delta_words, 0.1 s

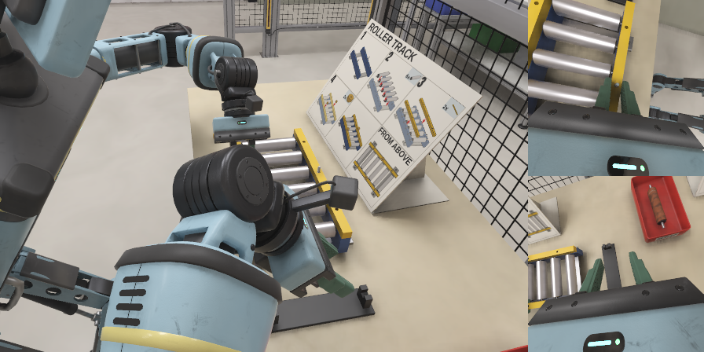R 103 389 280, 63 76 14, 21 0 -98, 46. L -20 492 576, 12 76 -64, -98 0 -19, 18. Base. Camera 564, 2 65 76, 100 -4 0

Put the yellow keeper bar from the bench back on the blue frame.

R right 0 L down 3 tipaway 0 close 8 B500500500
